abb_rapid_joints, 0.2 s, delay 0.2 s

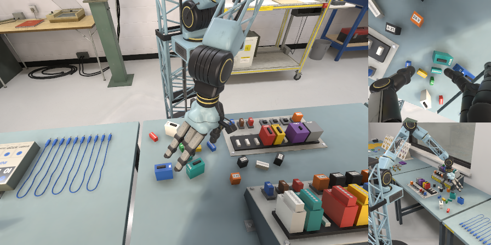R joints -9 46 -48 109 46 45 14, 624 -291 111, 1 -4 -100, 20 -98 4, 71, tips 0 -48 176, 30 124 157, 0 46 178, -30 121 161. Torso joints 517. Camera 964 -509 585, -67 30 -68, 44 90 -3
MoveAbsJ [-9.0,46.2,-47.8,109.0,46.4,44.8,14.0], vmax, fine, tool0;
g_MoveTo 71.0;
Set_thumb [0.0,-48.0,176.1];
Set_index [30.3,124.5,156.7];
Set_middle [0.0,46.3,177.7];
Set_ring [-30.3,120.7,160.6];
Set_torso [516.5];

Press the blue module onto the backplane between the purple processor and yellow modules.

MoveAbsJ [-0.5,53.0,-51.7,100.5,49.7,51.4,29.1], vmax, fine, tool0;
g_MoveTo 71.2;
Set_thumb [0.0,-48.4,175.3];
Set_index [30.3,124.6,156.6];
Set_middle [0.0,46.4,177.6];
Set_ring [-30.3,124.8,157.4];
Set_torso [517.4];
